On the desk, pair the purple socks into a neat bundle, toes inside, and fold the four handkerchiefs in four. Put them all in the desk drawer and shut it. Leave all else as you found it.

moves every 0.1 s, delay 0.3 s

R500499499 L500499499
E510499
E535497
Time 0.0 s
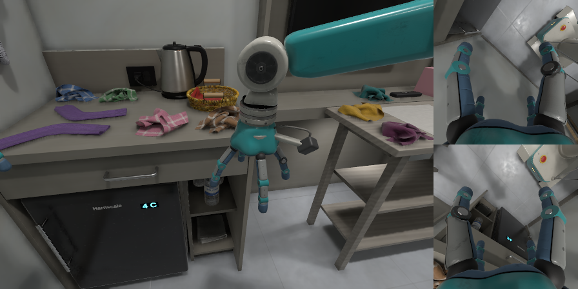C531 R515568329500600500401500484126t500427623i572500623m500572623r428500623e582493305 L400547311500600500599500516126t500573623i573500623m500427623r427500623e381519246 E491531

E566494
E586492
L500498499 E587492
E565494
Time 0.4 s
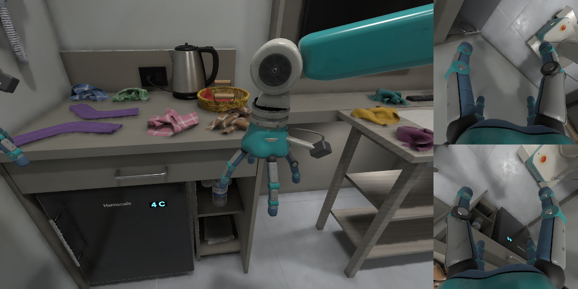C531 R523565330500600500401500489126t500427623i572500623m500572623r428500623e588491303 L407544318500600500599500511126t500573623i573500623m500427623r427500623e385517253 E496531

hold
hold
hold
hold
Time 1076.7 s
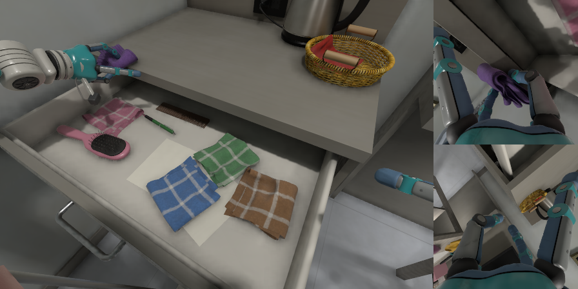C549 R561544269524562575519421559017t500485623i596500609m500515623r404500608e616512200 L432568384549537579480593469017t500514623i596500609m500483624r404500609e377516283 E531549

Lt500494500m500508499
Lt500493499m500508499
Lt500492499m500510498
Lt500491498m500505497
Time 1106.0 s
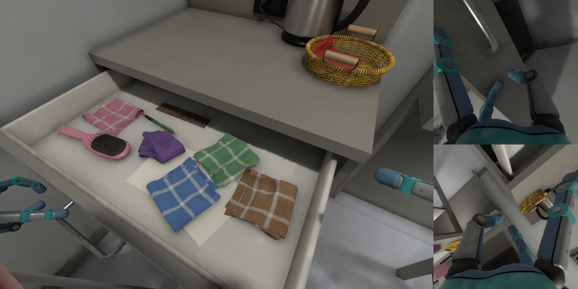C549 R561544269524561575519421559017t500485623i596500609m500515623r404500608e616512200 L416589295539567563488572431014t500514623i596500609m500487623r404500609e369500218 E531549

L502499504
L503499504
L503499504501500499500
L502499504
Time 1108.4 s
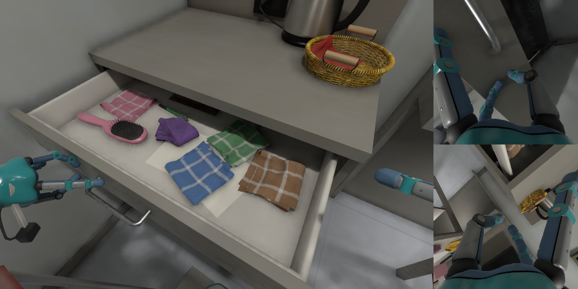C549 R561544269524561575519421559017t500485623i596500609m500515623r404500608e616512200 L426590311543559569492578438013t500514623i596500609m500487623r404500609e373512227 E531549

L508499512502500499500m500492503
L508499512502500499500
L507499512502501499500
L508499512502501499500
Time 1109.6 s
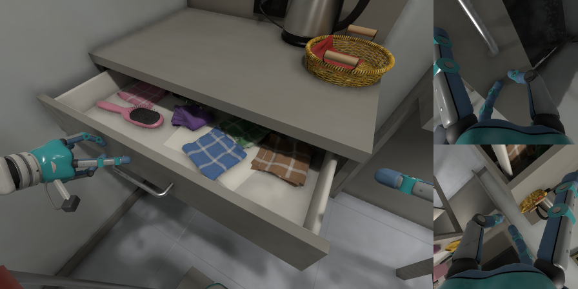C549 R561544269524561575519421559017t500485623i596500609m500515623r404500608e616512200 L435590325545551573496583445016t500514623i596500609m500485624r404500609e379522235 E531549

L507499512502500499500
L508499512502500499500m500496502
L508499512
L508500512501500499500
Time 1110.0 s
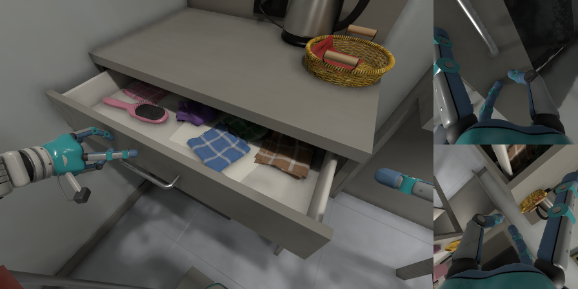C549 R561544269524561575519421559017t500485623i596500609m500515623r404500608e616512200 L438590330547548574497584447015t500514623i596500609m500485624r404500609e381525238 E531549

L508500512502500499500m500496501
L508500512502500499500
L508499512502500499500
L507499512502500499500
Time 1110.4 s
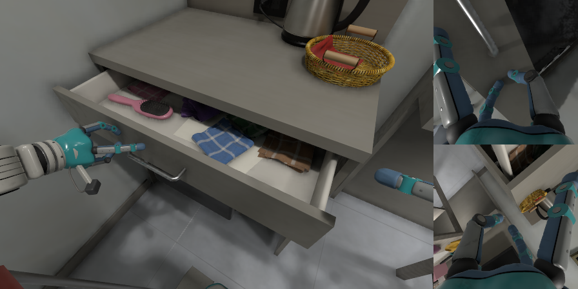C549 R561544269524561575519421559017t500485623i596500609m500515623r404500608e616512200 L440590334547546575498586448015t500514623i596500609m500486624r404500609e383528241 E531549

L507499512502500499500
L508499512502500499500
L508500512
L508500512501500499500
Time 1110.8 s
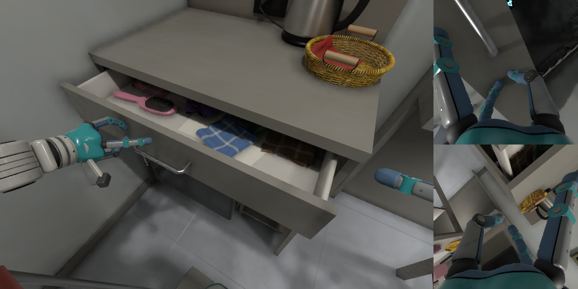C549 R561544269524561575519421559017t500485623i596500609m500515623r404500608e616512200 L444591339548543577500587451014t500514623i596500609m500487623r404500609e387531243 E531549

L507499512502500498500
L507499512
L507499512502500499500m500494503
L508500512502501499500
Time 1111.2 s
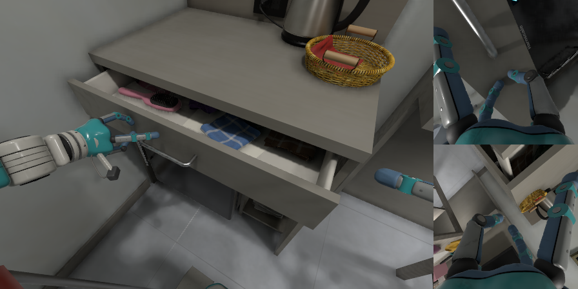C549 R561544269524561575519421559017t500485623i596500609m500515623r404500608e616512200 L447591344548541578501588453014t500514623i596500609m500486623r404500609e390533247 E531549

L507500511502500499500
L507499511
L507499511501500499500
L506499510502501499500
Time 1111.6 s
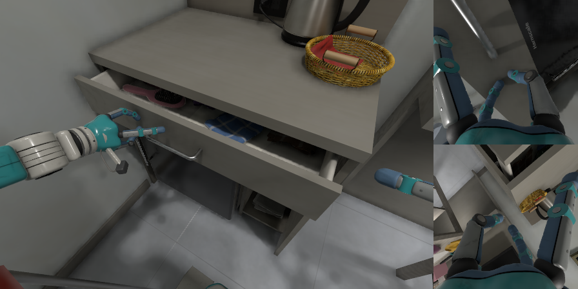C549 R561544269524561575519421559017t500485623i596500609m500515623r404500608e616512200 L449591348549538579503589455014t500514623i596500609m500486623r404500609e393536250 E531549

L506499510
L506499509501500499500
L506499509501500499500
L505499508
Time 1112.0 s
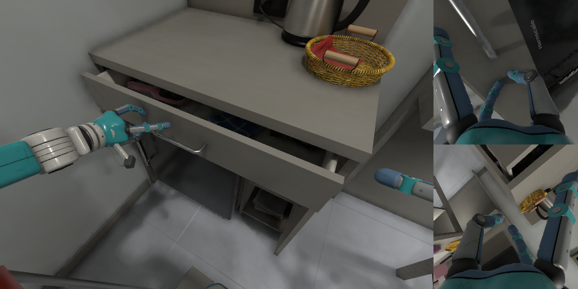C549 R561544269524561575519421559017t500485623i596500609m500515623r404500608e616512200 L452591352550535579504590457015t500514623i596500609m500486623r404500609e397538252 E531549

L505499507501500500500
L505499507502500499500m500496502
L505499507
L504499506
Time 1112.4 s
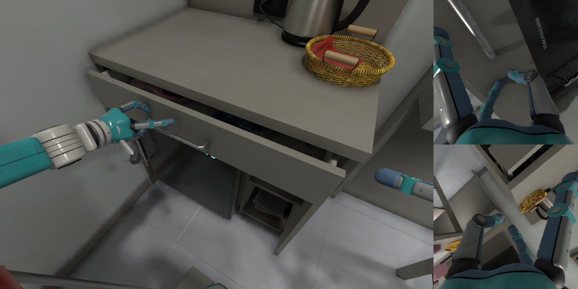C549 R561544269524561575519421559017t500485623i596500609m500515623r404500608e616512200 L454591355550534580505591459015t500514623i596500609m500486623r404500609e399539255 E531549

L504499505501500500500
L503499505
L503499505m500496501
L503499504e506503502
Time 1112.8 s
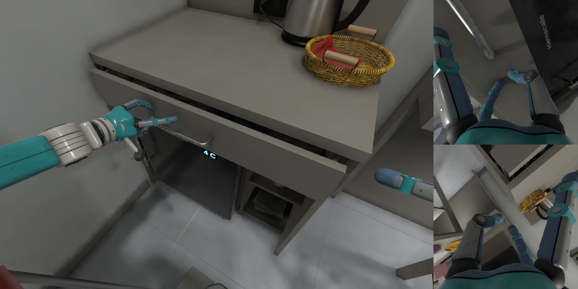C549 R561544269524561575519421559017t500485623i596500609m500515623r404500608e616512200 L455591358550532580506592460015t500514623i596500609m500486624r404500609e402540256 E531549

L502499503m500497501e506503500
Le503501501
hold
hold
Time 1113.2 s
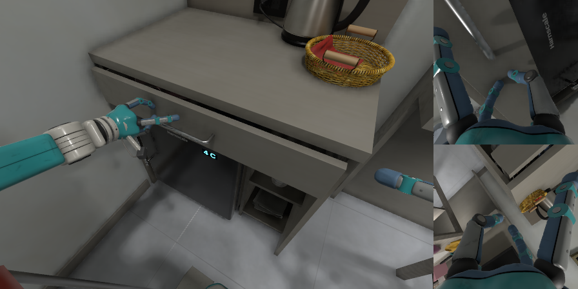C549 R561544269524562575519421559017t500485623i596500609m500515623r404500608e616512200 L456591359550531581506592461015t500514623i596500609m500485623r404500609e404541257 E531549

hold
L502499502
L502499503
L503499505
L504499505
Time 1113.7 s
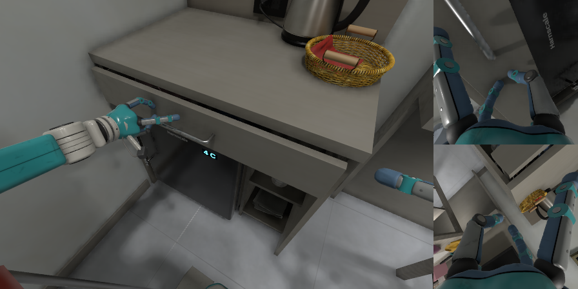C549 R561544269524561575519421559017t500485623i596500609m500515623r404500608e616512200 L456591360550531581506592461015t500514623i596500609m500486623r404500609e405541257 E531549

L504499505m500497502
L503499505
L503499505
L503499505m500497502
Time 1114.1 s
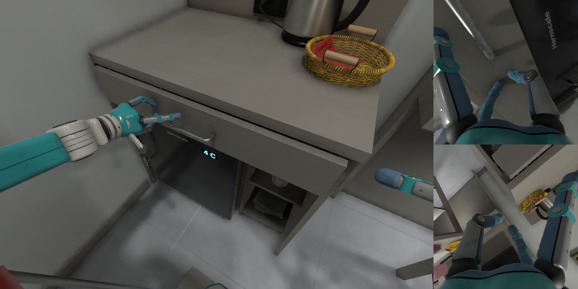C549 R561544269524561575519421559017t500485623i596500609m500515623r404500608e616512200 L457591361550531581506592461015t500514623i596500609m500486623r404500609e405541258 E531549

L503499505
L503499505
L503499505
L503499504
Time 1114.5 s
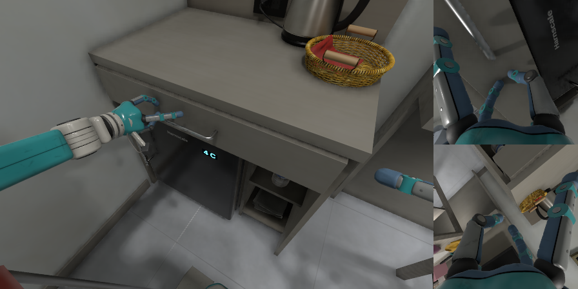C549 R561544269524561575519421559017t500485623i596500609m500515623r404500608e616512200 L458591363550531581506592461015t500514623i596500609m500486623r404500609e406542260 E531549

L503499504
L502499504m500498501
L502499504
L502499503
